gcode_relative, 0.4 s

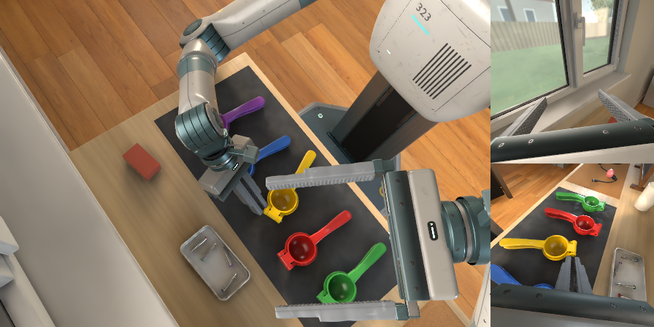R 523 19 32, -20 60 -78, 95 32 0, 8. L 637 115 443, 79 -54 -30, -55 -83 5, 128. Camera 746 114 876, -29 -21 -93, -79 60 11

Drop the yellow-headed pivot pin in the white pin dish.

T1 G91 G1 X2.9 Y-14.8 Z-1.0 A0.3 B-0.1 C-2.0 S5.9
T2 G91 G1 X0.0 Y0.3 Z0.0
